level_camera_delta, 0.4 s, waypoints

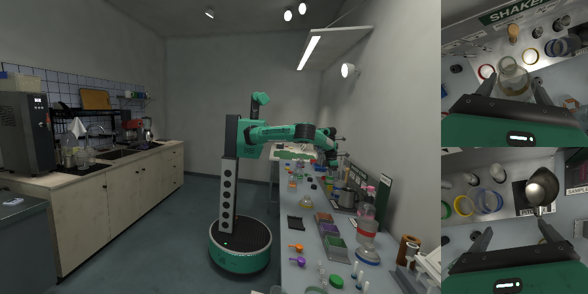R 769 429 1243, 21 98 -5, -25 0 -97, 102. L 901 363 1512, 14 98 -13, -71 1 -70, 77. Base. Camera 605, 1 20 98, 100 -4 0

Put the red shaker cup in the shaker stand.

R468500396500509500500 L493526408500522500491 B500500500
